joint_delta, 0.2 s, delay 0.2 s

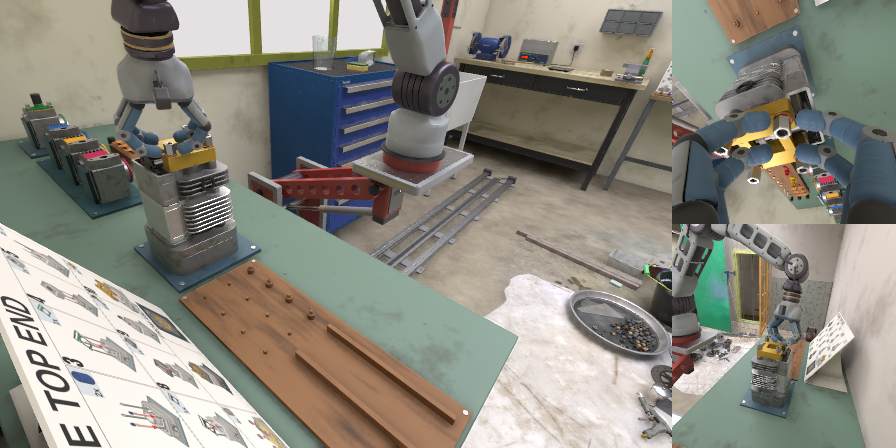R joints 96 35 83 -14 66 19, 167 -606 233, -21 8 -97, -33 -94 0, 21, tips 18 -19 131, 18 19 131, -18 18 131, -18 -19 131. Torso joints 395. Camera 717 -840 445, -53 66 -53, 75 66 7

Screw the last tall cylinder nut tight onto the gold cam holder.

R501476543470431288500t500500500i500500500m500500500r500500500
